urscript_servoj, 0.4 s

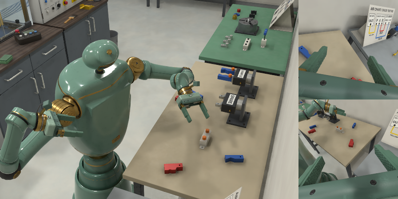R joints 7 68 68 126 -80 112 -52, 283 -330 395, 45 78 -43, 88 -45 10, 110. L joints 65 54 -43 133 67 -77 -107, 537 162 250, 80 -42 -44, -40 -91 15, 89. Torso joints 284. Base. Camera 1154 -963 1240, -51 64 -57, 79 62 -1
servoj([0.1258, 1.1783, 1.1953, 2.2069, -1.3939, 1.9574, -0.9097]) # right
rq_move(0) # right
servoj([1.1376, 0.9511, -0.7575, 2.3224, 1.1770, -1.3521, -1.8673]) # left
rq_move(49) # left
set_torso([0.284])
set_base([0.000, 0.000, 0.0000])

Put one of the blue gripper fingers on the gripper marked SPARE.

servoj([0.1256, 1.1779, 1.1948, 2.2064, -1.3937, 1.9572, -0.9106]) # right
servoj([1.1548, 0.7661, -0.8707, 2.0698, 1.0623, -1.6938, -1.5424]) # left
rq_move(79) # left
